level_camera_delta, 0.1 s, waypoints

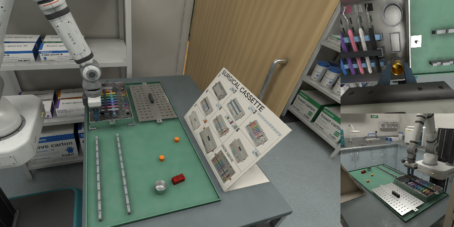R -259 595 724, 0 100 0, 29 0 -96, 28. Base. Camera 640, 6 60 80, 100 -10 0

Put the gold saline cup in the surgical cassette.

R500503500500500500472
